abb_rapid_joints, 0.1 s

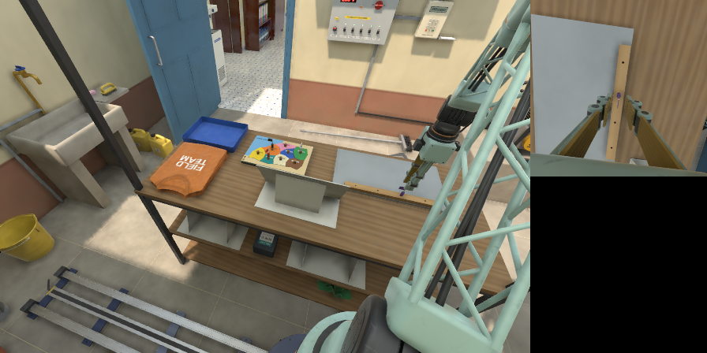R joints 52 46 104 0 30 -106, 511 -605 115, 0 0 -100, -81 58 0, 32. Torso joints 224. Base. Camera 57 186 826, 67 -21 -71, -30 -95 0
MoveAbsJ [51.5,46.2,104.0,-0.1,29.8,-105.7], vmax, fine, tool0;
g_MoveTo 31.7;
Set_torso [224.1];
Set_base [0.0,0.0,0.0];

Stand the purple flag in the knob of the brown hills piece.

MoveAbsJ [51.5,46.7,104.0,-0.2,29.4,-105.6], vmax, fine, tool0;
Set_base [0.0,-0.1,0.0];
